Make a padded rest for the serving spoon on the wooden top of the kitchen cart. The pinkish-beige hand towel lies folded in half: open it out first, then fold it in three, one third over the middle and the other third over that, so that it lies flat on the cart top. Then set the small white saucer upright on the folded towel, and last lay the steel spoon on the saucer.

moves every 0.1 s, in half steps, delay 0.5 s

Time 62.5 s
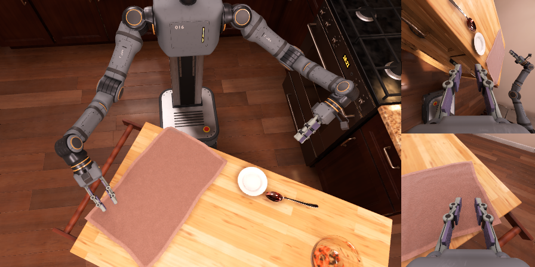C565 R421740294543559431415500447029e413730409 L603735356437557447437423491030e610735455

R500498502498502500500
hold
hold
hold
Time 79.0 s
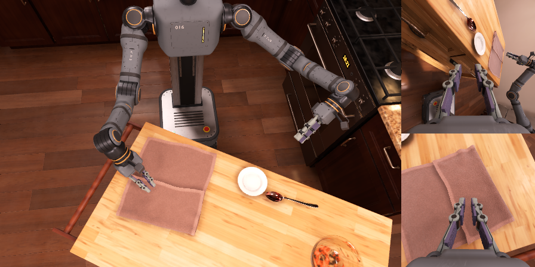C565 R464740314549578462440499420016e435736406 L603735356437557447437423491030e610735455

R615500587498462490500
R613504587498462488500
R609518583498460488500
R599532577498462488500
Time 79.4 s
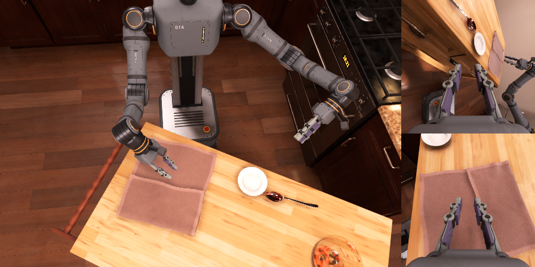C565 R483740328559576472458499409029e443744410 L603735356437557447437423491030e610735455

R580540563500468488500
R558542546500476490500
R532530528
R514516514500492496500
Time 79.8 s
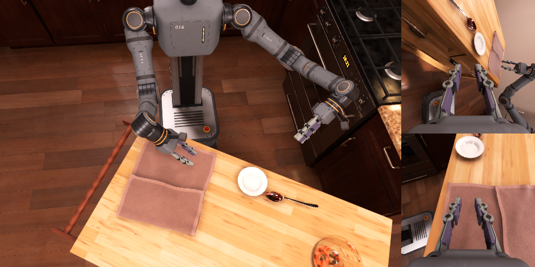C565 R503742343568572485480499402030e454749415 L603735356437557447437423491030e610735455

hold
hold
hold
hold
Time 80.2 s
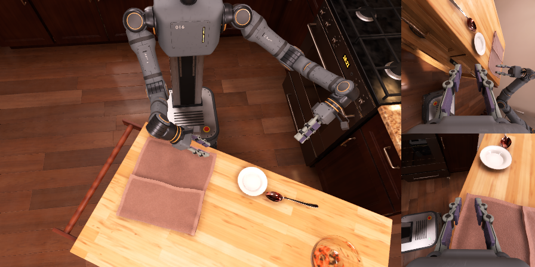C565 R512748349573568494492500400030e461753421 L603735356437557447437423491030e610735455

R510512500498496500500
R518526500494494500500
R520538500
R514538500
R506528500
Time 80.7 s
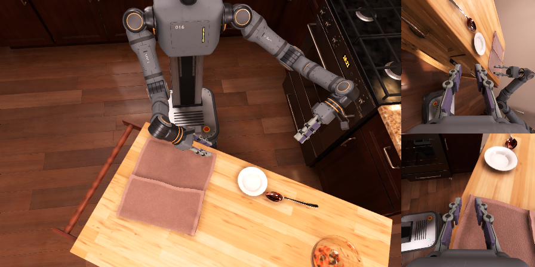C565 R513748350573568495494500400030e461753421 L603735356437557447437423491030e610735455

R500516502
hold
hold
hold
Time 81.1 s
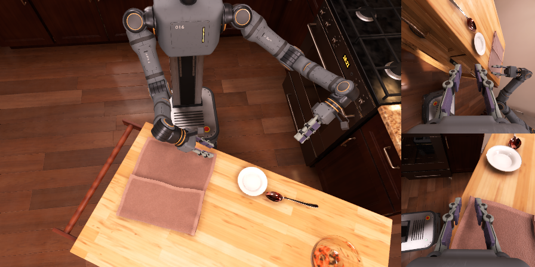C565 R516753349573568496496498400030e463754423 L604735356437557447437423491030e610735455

R498502502502500500470
hold
hold
hold
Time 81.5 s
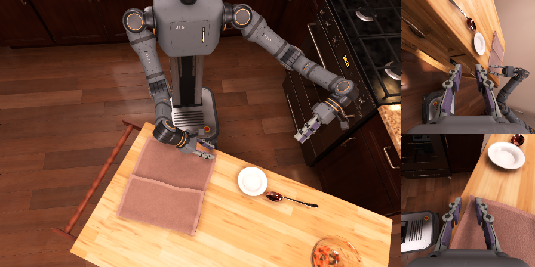C565 R516755349574568495496497400030e463755423 L603735356437557447437423492030e610735455

hold
hold
hold
hold
R496480494500506500500
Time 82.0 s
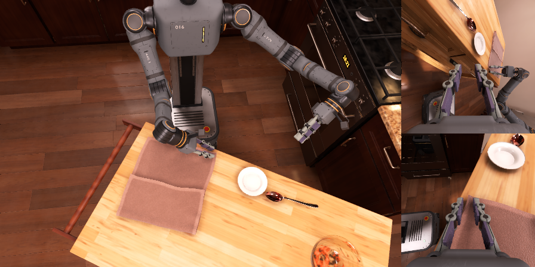C565 R516755349574567495496497400009e463755423 L603735356437557447437423491030e610735455

R492458486500512500500
R488434472500520500500
R486420460500528500500
R482418442500536500500
R479422426500542500500
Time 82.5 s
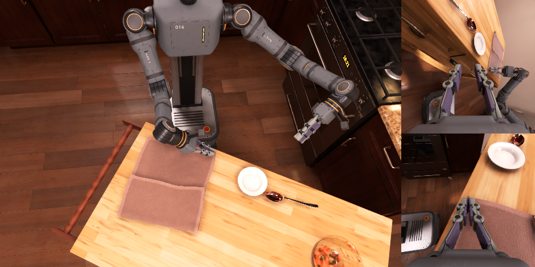C565 R516755349574567495496498400002e463754423 L603735356437557447437423491030e610735455

R473436410500546500500
R471450398500548498500
R469468392500550498500
R467484390498550496500
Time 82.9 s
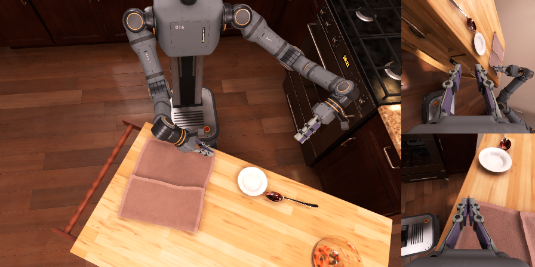C565 R514744343572568486482498402002e463750419 L603735356437557447437423491030e610735455

R467500390498550496500
R467512390496548496500
R467524392496548496500
R467532392494548494500
